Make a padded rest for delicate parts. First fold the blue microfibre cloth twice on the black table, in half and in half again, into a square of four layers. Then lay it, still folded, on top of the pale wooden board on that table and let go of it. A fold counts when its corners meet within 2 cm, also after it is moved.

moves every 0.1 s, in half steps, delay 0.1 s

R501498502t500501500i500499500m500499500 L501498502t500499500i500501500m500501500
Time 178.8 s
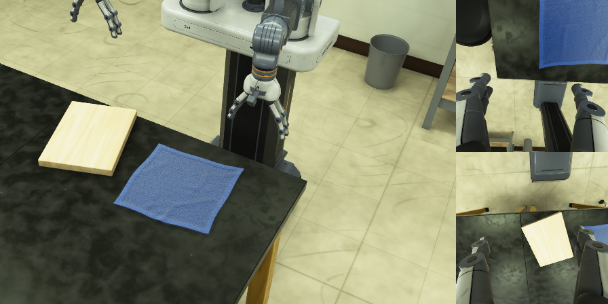C541 R422711622500600500588500453126t500425646i512574647m488574647e435661642 L535733543500600500412500547126t500575645i512426647m488426647e542677566

R511504490500504500500t500509500i500491500m500491500 L503500496500504500500t500491500i500509500m500509500
R525512473500510500500t500512500i500488500m500488500 L505506487500510500500t500488500i500512500m500512500
R540522454500516500500t500511500i500489500m500489500 L505510478500516500500t500489500i500511500m500511500
R551528443500522500500t500508499i500490499m500490499 L504512471500522500500t500492500i500511500m500511500
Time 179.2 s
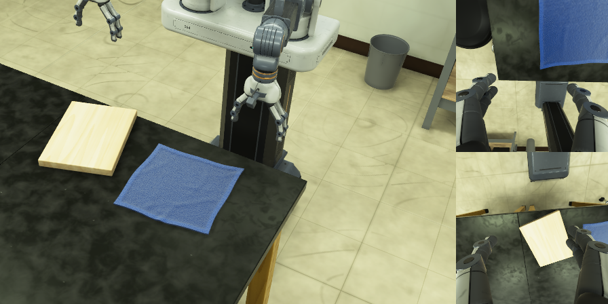C541 R425713619500600500586500449111t500435646i512563647m488563647e437662639 L535734541500600501414500551112t500565646i512436647m488436647e542677565

R556532441498528501500t500506500i500489500m500489500 L501510473498528501500t500493500i500511500m500511500
R558534440498532501500t500506500i500489500m500489500 L496510478498532501500t500494500i500511500m500511500
R560534439498532501500t500506500i500488500m500488500 L492510484498534501500t500494500i500511500m500511500
R560536439497534499500t500507500i500489500m500489500 L491510485500534500500t500494500i500511500m500511500
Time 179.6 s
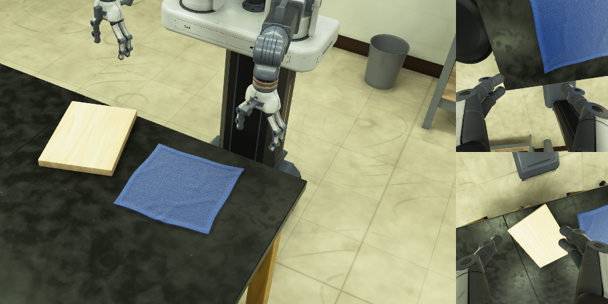C541 R437720606500600500574500433090t500443646i512551647m488551647e446667629 L535737535499600500426499567090t500556646i512449647m488449647e542680560

R560536439497536499500t500508500i500489500m500489500 L490508487500534500500t500493500i500511500m500511500
R561536441499536498500t500509500i500488500m500488500 L486508489497536499500t500492500i500511500m500511500
R561536441500536500500t500509500i500488500m500488500 L485508492497538499500t500491500i500512500m500512500
R560536443498538501500t500509500i500495500m500495500 L483508492500538500500t500491500i500505500m500505500
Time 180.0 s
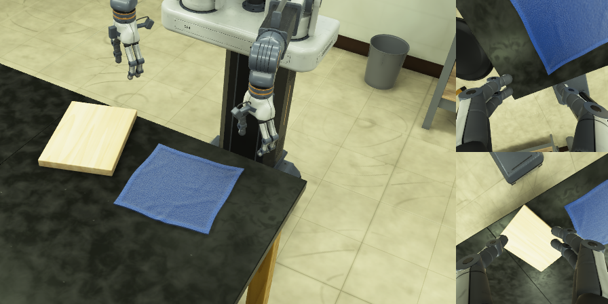C541 R449728593500600500555500417067t500453646i512537647m488537647e455674618 L532739532500600499445500584069t500548646i512462647m488462647e540682557

R560538443497540499500t500508500i500495500m500495500 L482508495500538500500t500491500i500505500m500505500
R560538443497540499500t500511500 L480508496498540501500t500490500i500503500m500503500
R560540443497540499500t500504499i500495499m500495499 L479510499498540501500t500497499i500504499m500504499
R558540444498540501500t500514497i500487497m500487497 L480510500500540500500t500486497i500513497m500513497
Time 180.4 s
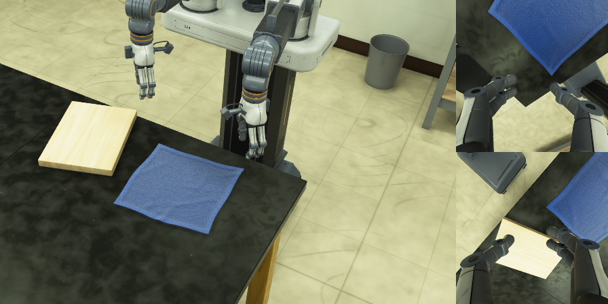C541 R461737581500600500530500405050t500464646i512531647m488531647e465681607 L529741531499600499470501595052t500537646i512468647m488468647e537683556

R557542447498540501500t500503500i500498500m500498500 L478512501499540498500t500497499i500502499m500502499
R557542447497540499500t500512498i500494499m500494499 L478512501497540499500t500486497i500508498m500508498
R556546449497540499500t500498501i500507501m500507501 L478514504498540501500t500501501i500494501m500494501
R554548450497540499500t500497501 L477516507500540500500
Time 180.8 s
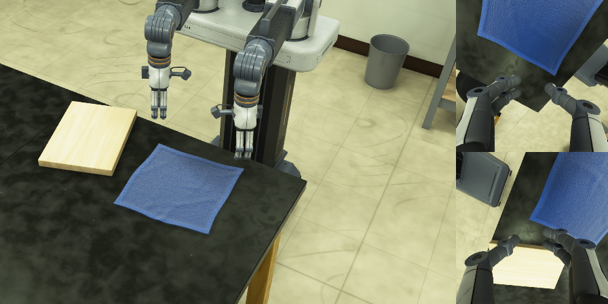C541 R473746569499600499502499400034t500473644i512524646m488524646e475688596 L524745531499600498498502600034t500527644i512476645m488476645e533686555

R552550451497540499500i500506501m500506501 L474522510499540498500
R548554456499538498500 L475526512499538498500t500503501
R543552464499534498500 L476526514500534500500
R532548474498528501500 L479526512500528500500
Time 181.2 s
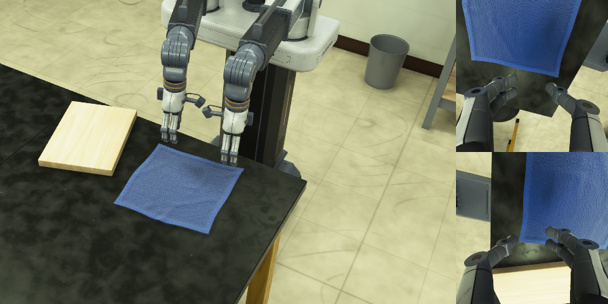C541 R483758559499600499474499403044t500469646i512530647m488530647e484697587 L519750532500600498526502597044t500531645i512470646m488470646e529690557

R520530486498518501500 L485518511498518501500
R507512497
hold
hold
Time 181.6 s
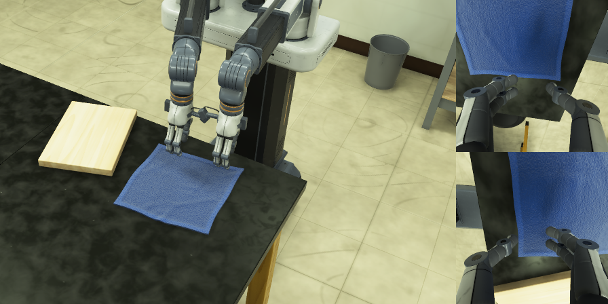C541 R487763556499600499464498407044t500469646i512530647m488530647e488703583 L517753534499600498536502593045t500532646i512469646m488469646e526694559

R501498502 L501498502
hold
hold
R500494504 L500494504
hold
